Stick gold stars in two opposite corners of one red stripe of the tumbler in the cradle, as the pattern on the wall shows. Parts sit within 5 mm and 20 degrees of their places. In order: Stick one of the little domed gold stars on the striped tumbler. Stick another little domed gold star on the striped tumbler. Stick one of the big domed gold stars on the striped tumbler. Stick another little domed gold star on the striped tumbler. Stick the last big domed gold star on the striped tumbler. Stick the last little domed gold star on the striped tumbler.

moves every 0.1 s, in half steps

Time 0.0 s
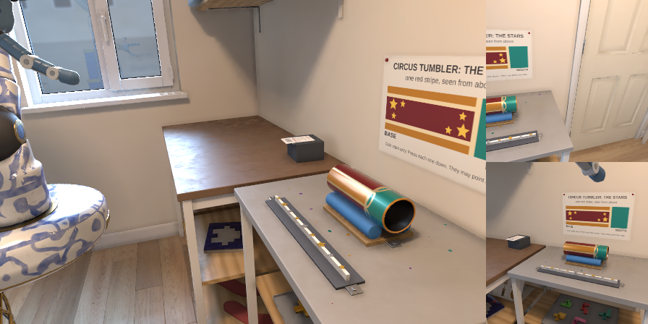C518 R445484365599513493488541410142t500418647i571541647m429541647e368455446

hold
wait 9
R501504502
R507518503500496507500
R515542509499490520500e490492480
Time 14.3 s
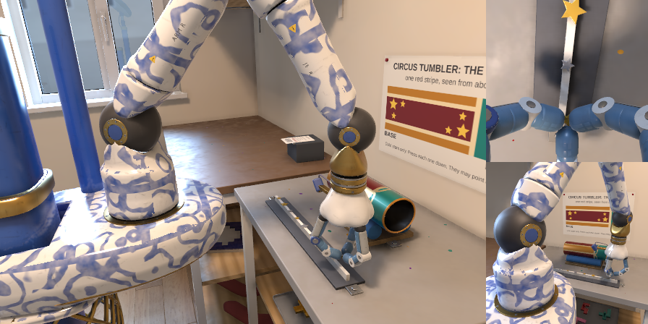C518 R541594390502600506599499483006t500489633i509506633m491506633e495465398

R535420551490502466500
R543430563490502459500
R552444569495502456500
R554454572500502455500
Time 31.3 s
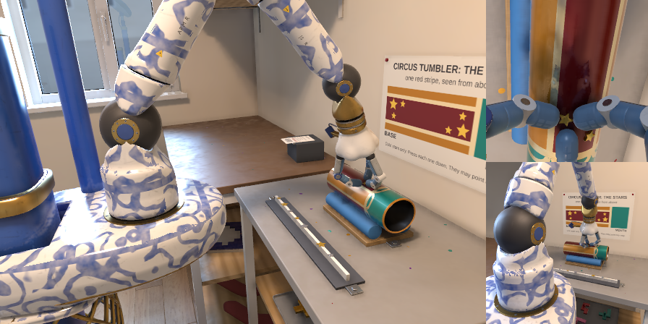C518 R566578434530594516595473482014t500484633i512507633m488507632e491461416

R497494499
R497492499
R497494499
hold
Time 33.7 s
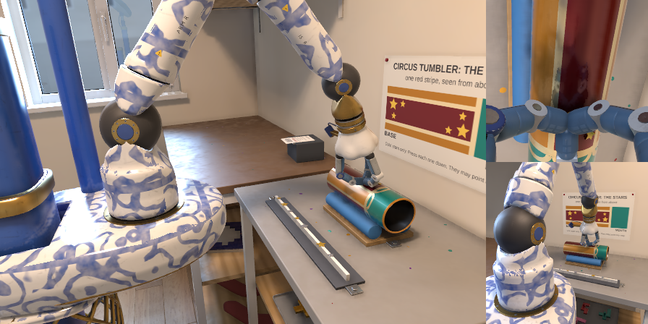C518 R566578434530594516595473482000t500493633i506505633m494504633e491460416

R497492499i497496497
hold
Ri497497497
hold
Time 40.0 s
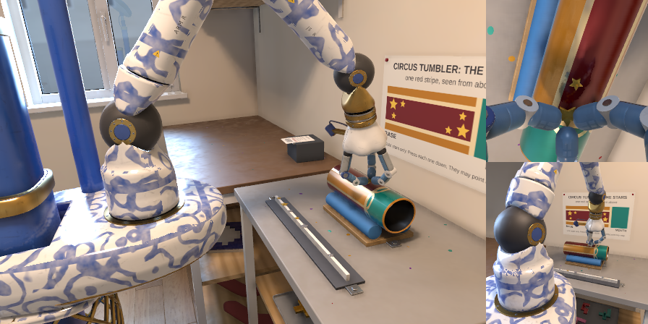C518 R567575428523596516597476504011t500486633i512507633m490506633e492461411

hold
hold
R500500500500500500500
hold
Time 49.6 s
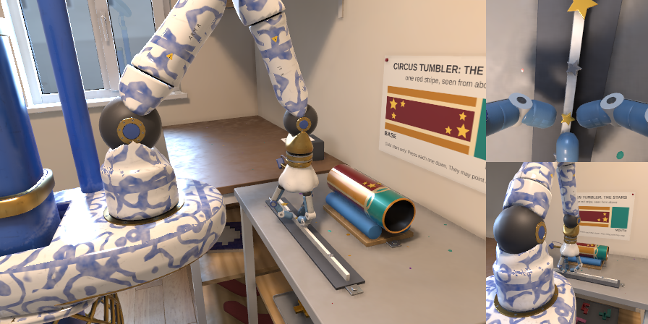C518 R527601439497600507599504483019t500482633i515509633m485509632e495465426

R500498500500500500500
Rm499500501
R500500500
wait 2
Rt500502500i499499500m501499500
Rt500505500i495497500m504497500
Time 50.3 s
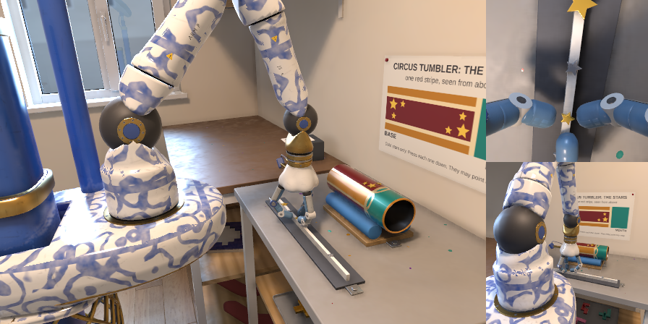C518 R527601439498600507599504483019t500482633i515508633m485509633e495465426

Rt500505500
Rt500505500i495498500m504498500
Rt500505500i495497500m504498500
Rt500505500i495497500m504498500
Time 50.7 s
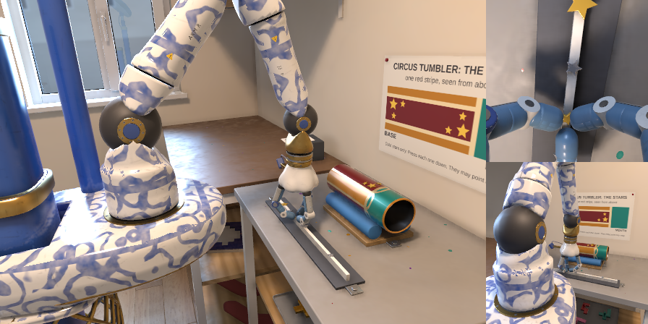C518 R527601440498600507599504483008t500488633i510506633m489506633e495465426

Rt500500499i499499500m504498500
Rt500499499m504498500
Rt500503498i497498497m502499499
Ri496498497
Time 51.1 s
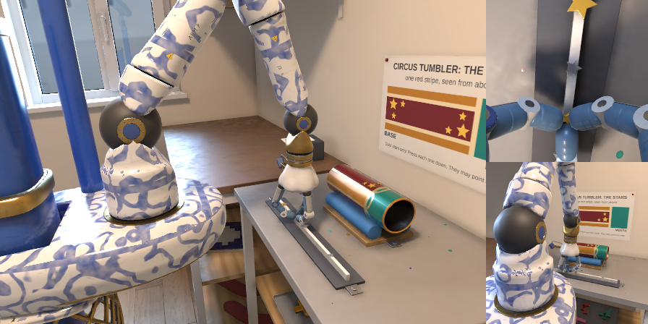C518 R527601439498600507599504483006t500488633i510505634m492505633e495465426

hold
Rm502499498
hold
hold
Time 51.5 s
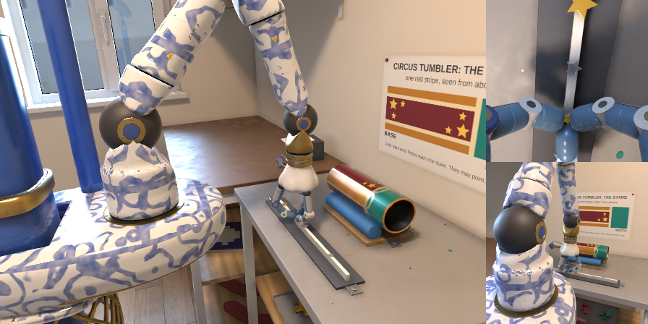C518 R527601440498600507599504483006t500489634i509506634m491505633e495465426

R501478502501500497500
R503452505502500492500
R512430511504502476500
R522420519508502464500
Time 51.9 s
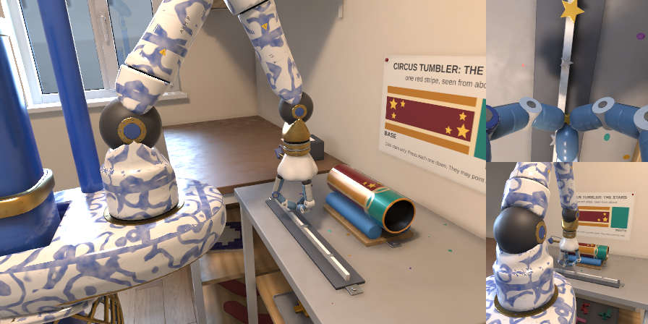C518 R528592441506599509598496483006t500489634i509506634m491505633e486459425

R535420532511502457500
R549428542511502457500
R565438553509500466500
R577452560508498478500
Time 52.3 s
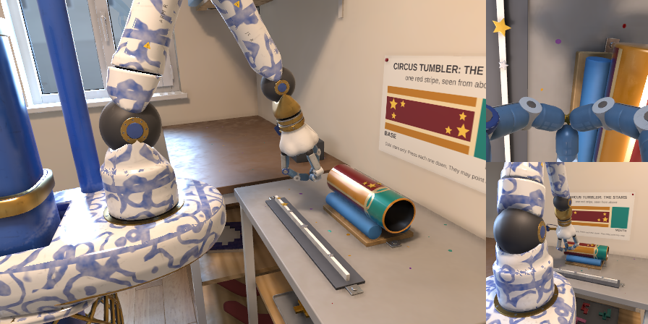C518 R539576449534593515593469481006t500489634i509506634m491505633e473452423

R582472561503498493500
R580494558500498504500
R563514543500498507500
R541524523499498506500
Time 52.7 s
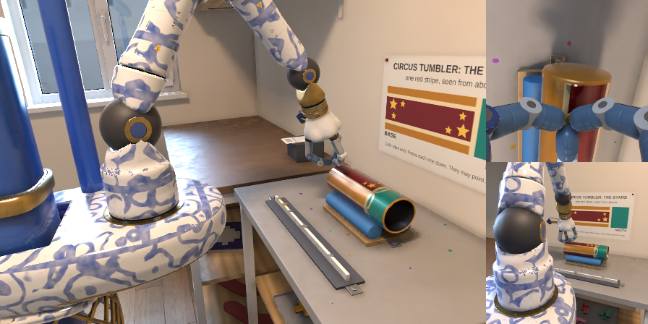C518 R555574461533593517594470482006t500489634i509506634m491505633e481458431

R517516508
R504506502
hold
hold
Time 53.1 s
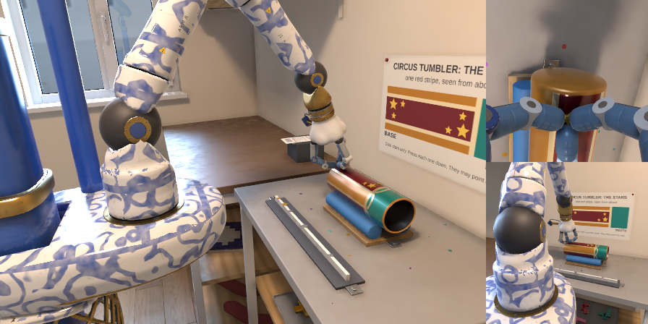C518 R558576462532593517594470482006t500489634i509506634m491505633e484460432

hold
R501504502
R503506501502502499500
R503506501
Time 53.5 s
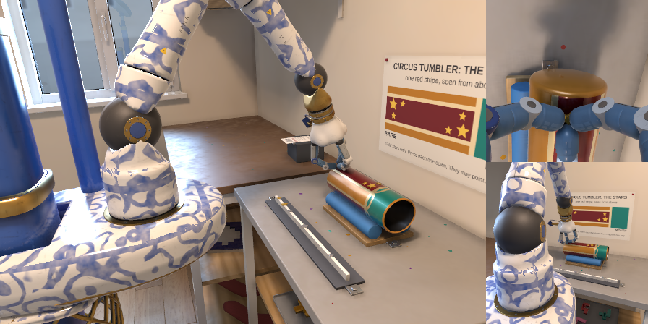C518 R558577462533593517594470481006t500489634i509506634m491505633e485460432

R502504499500500500500
R501504502
R501504502
R503504501
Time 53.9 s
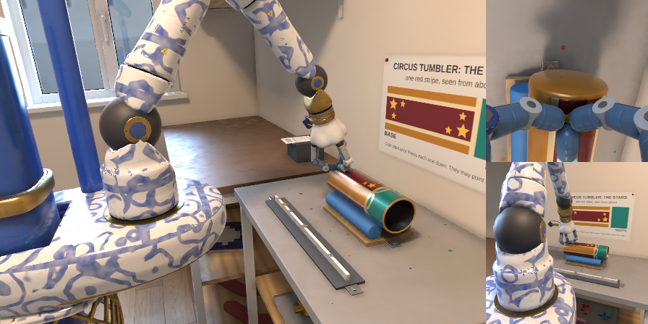C518 R558578463533593517594470482006t500489634i509506634m491505633e486460433

R502504499
R500500500
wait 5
Rt500502499i498498499m502499499
Rt500501500i500499500m501500500
Rt500499500i501500500m499500500
Rt500498500i502501500m498501500
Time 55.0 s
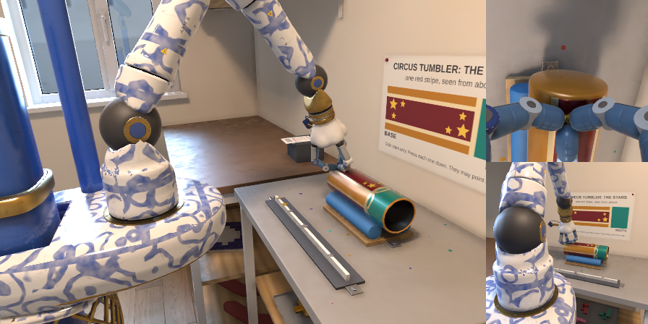C518 R558578463533593517594470482006t500489634i509506634m491505633e486460433

R500500500t500497500m497501500
Rt500497500i503502500m497502500
Rt500497500i503502500m496502500
hold
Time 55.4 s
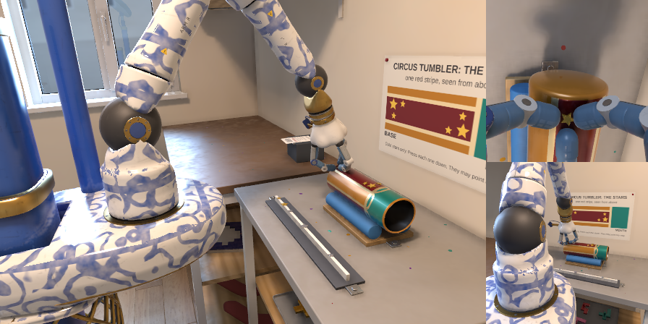C518 R558578463533593517594470482014t500485634i513508634m488507632e486460433

hold
hold
R500498500
R499494498
R496490498
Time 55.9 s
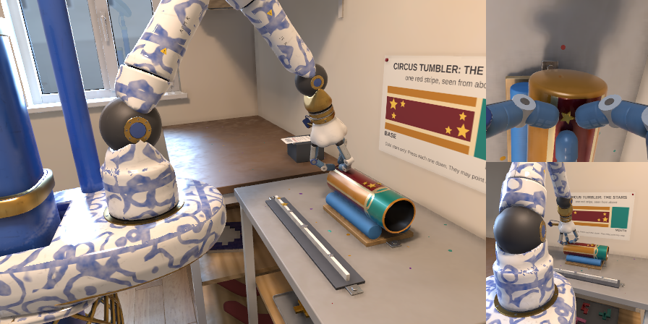C518 R558577462533593517594470482016t500484634i513508634m486508633e485460432

Rt500500499i500500499
Rt500501499i500499499
Rm501500500
hold
Rt500504500i496498500m503498500
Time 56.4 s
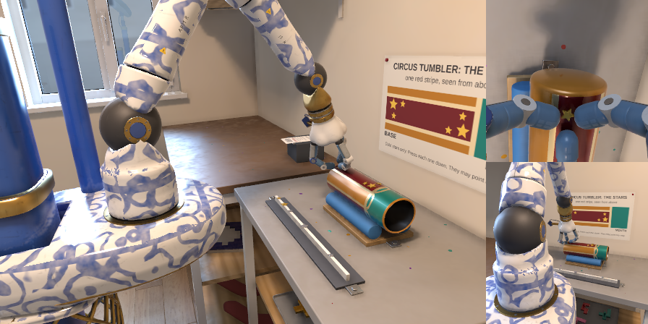C518 R558577462533593517594470482015t500485633i513508633m487508632e485460432

R501500502t500505500i495497500m504498500
R502502503t500505500m504497500
Rt500505500i495497500m504498500
R501502502t500505500i495497500m504497500
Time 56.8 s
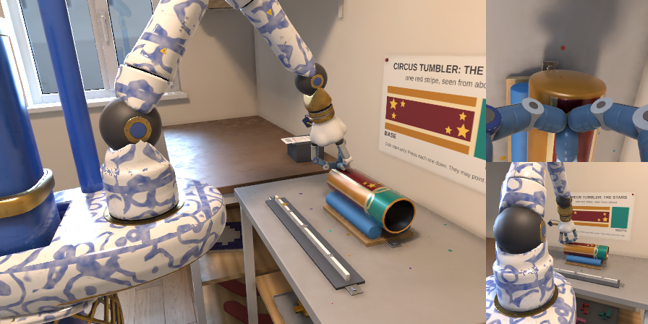C518 R558577463533593517594470482003t500491633i508504633m492505633e485460433

R502502499t500505500i495497500m504498500
R502504499i496498499m505497500
Rt500503497i495497496m504498497
R500500500t500506496i492495494m507496495
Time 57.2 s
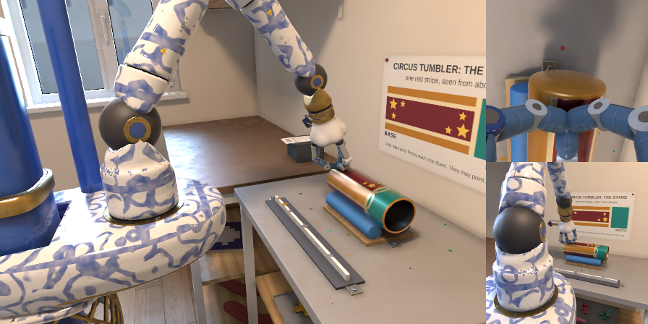C518 R558578463533593517594470482000t500493634i507504634m493504634e485460433

Rt500508495i490494492m509495493
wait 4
Rt500505496i493495494m506496495
Rt500503498i495497497m504497497
R499496498i496497497
R497492499
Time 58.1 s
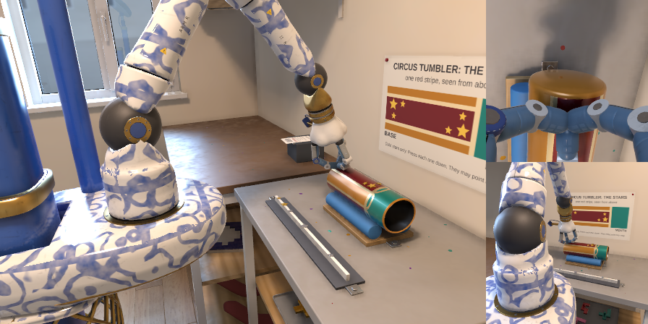C518 R558577463533593517594470482000t500493634i506504634m493504634e485460432

Ri496498496
Rt500503497
hold
Rt500502498
R497498499i496498497
R485486495502500499500t500498499i500500498m500500498
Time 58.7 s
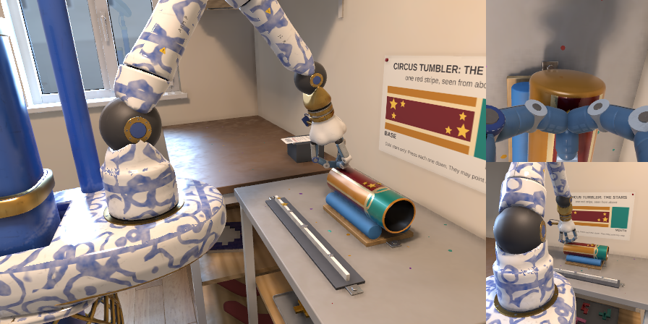C518 R558576463533593517594470482000t500493633i506504634m493504633e484460432

R466474491502500496500t500490499i508505499m493504499
R435478487505502492500t500485501i513508499m489506499
R409494487506502494500t500487500m489506500
R398516489503502505500
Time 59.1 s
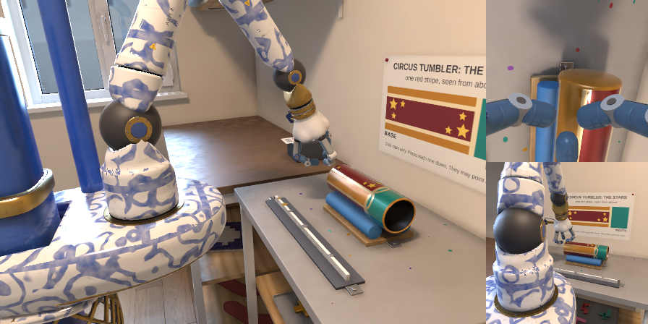C518 R545573461537591519592467480023t500480633i516510632m484509632e474454428

R404538491497504521500
R419556495490502533500i501500500
R434568497485502540500t500501500i500499500
R451576498485502543500t500501500
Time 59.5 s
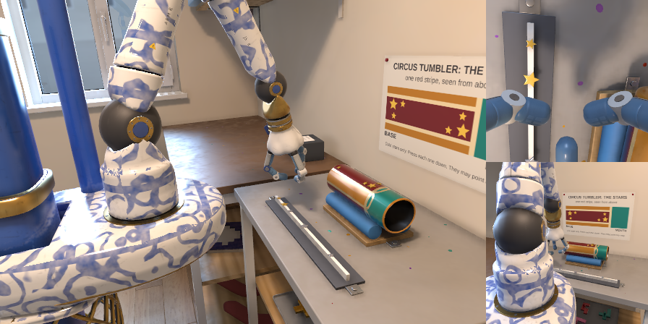C518 R527584459519597514597485479029t500477632i519512633m481511632e475455431

R468576499485500540500
R483566499490500528500
R492550498494500513500
R497528499
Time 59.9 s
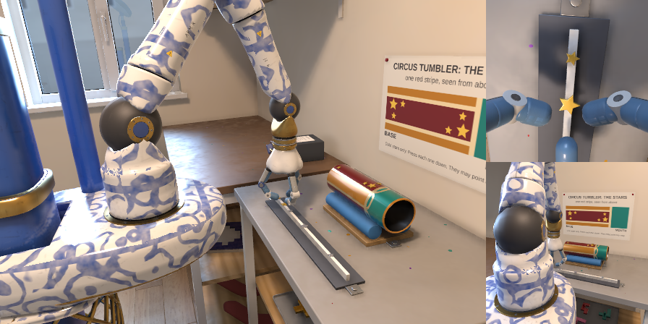C518 R521598459498600506598503480028t500478632i519511632m481511632e487464439

hold
R500500500
hold
hold
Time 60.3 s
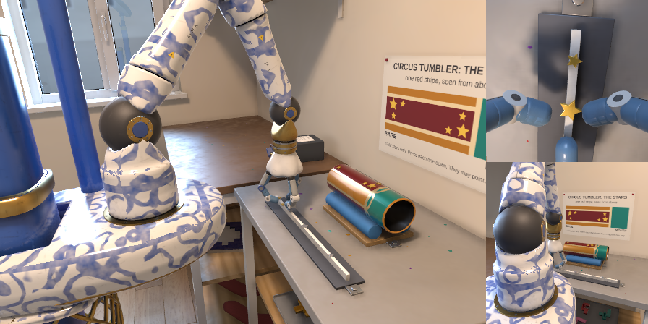C518 R521599459498600506598503480028t500478632i519511632m481511632e488465440

R501500502
R501504502
R504506502
R504506502
R501504502
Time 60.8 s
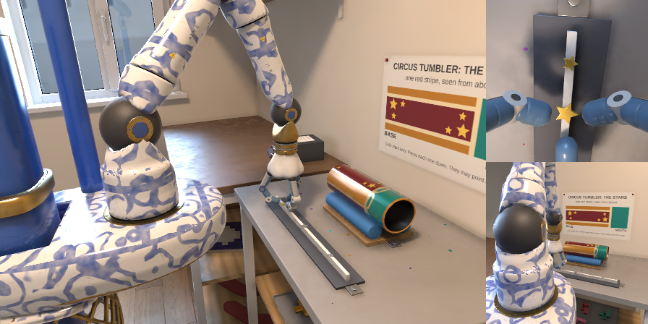C518 R522600459498600506598503480028t500478632i519511632m481511632e489466440

R500504500
R499506498
R500506500
R500504500
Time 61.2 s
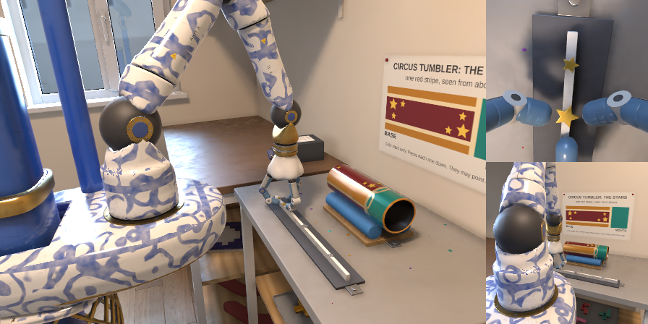C518 R522601459498600506598503480028t500478632i519511632m481511632e490466440

R500500500m500500501
R500498500
Rm499501502
hold
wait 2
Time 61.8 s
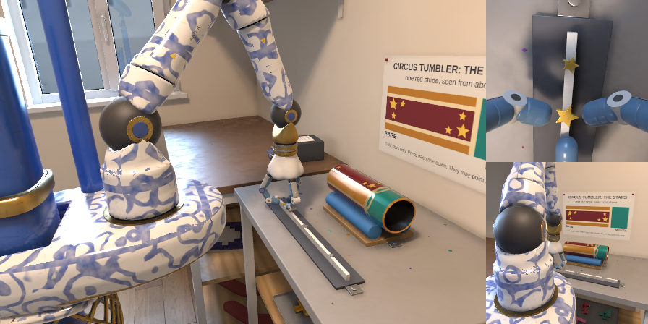C518 R522601460498600506598503480028t500478632i519511632m481511633e490466440

R500500500502472499500t500505500i496498500m504498500
R500500500502450496500
R502500499501462497500i496498500m505498500
Rt500504500i496497500m504497500
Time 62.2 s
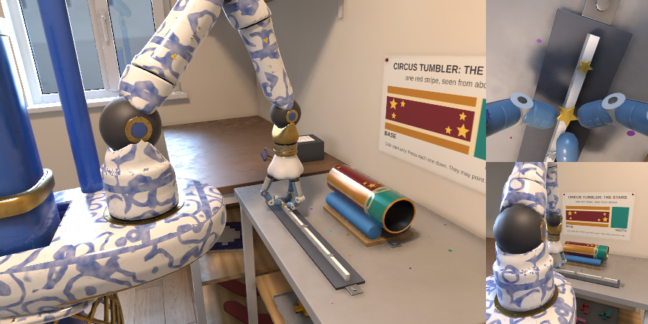C518 R522601459498600506600501504019t500483632i515509633m485509633e491466439

Ri496497500m504497500
Rt500504500i496497500m504497500
Rt500504500i495498500m505498500
Rt500504500i499500500m505498500
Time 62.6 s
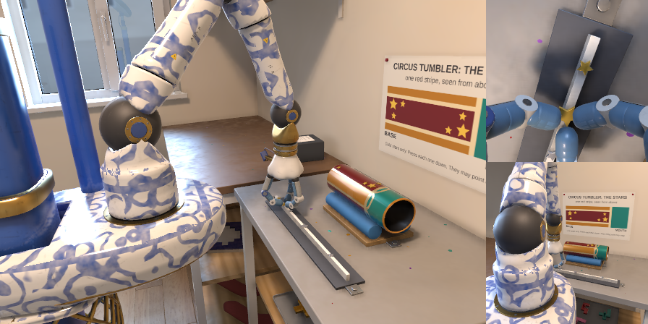C518 R522601459498600506600502504011t500486633i512507634m490506633e491466439

Rt500499500m505497500
R500502500t500501499i498498498m502499498
Ri497498498
Rm501500498
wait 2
R500482500502498499500
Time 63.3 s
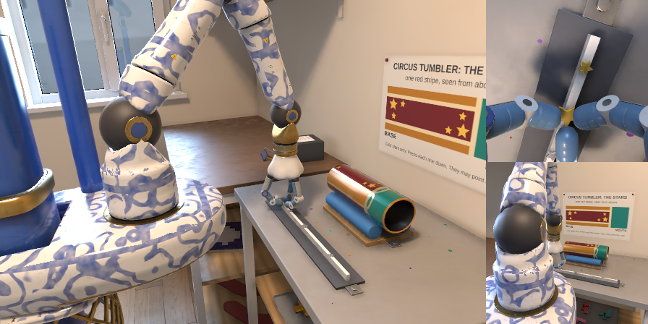C518 R522601459498600506600502504011t500486633i512507633m490506633e491466439

R506458501504500495500
R517434501507506486500
R533424503512512478500
R548424505515516471500
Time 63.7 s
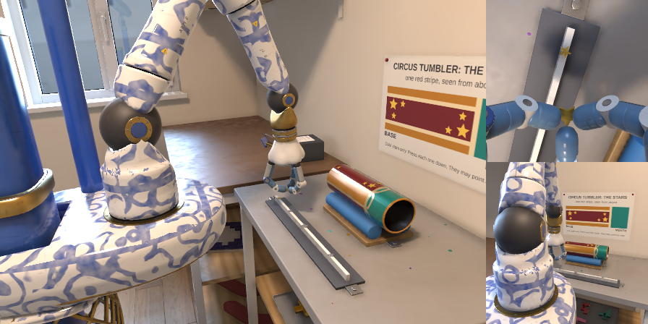C518 R526589460508599511600492500011t500486633i512507633m490506633e482458433

R561432506516518469500
R569442508517520468500
R575452509516522473500
R579462509509518492500
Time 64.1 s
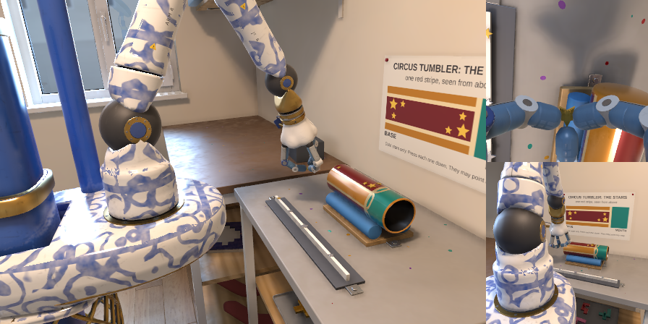C518 R541576462531593520594472483011t500486633i512507633m490506633e475454428

R580472510500514514500
R572482508492508536500
R561490506489504545500
R555500505486500549500
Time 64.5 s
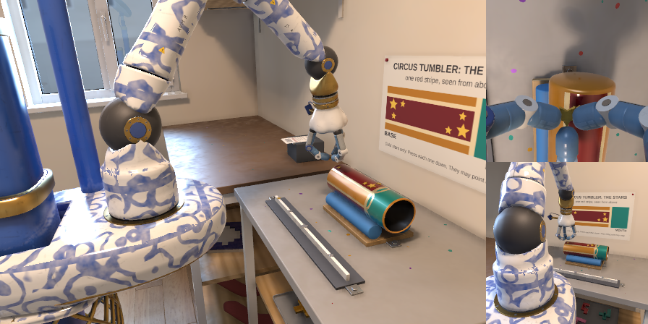C518 R555571463512598514597491478011t500486633i512507633m490506633e486461433

R551508505488498548500
R538520504492498536500
R523526502494498520500
R510520501498500508500
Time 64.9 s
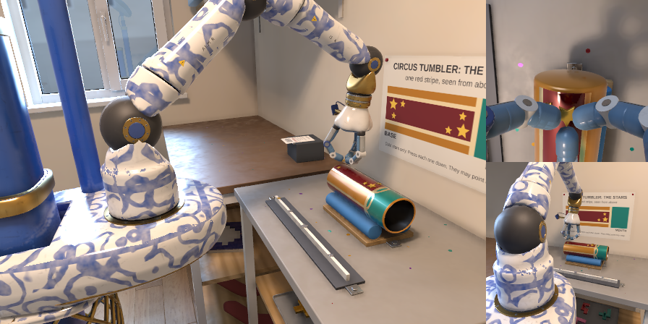C518 R563575464485599507596516478011t500486633i512507633m490506633e503476438

hold
hold
hold
hold
